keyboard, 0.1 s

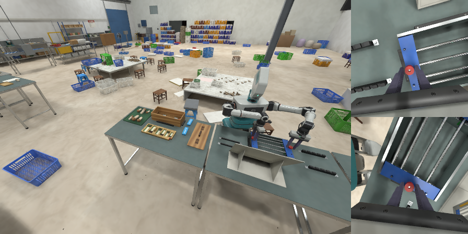R 758 936 908, 0 100 0, -6 0 -100, 39. L 1040 935 789, 0 100 0, -88 0 48, 39. Base. Camera 1007, -1 59 80, 100 1 0

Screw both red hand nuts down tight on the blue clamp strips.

R> q12 L> q12
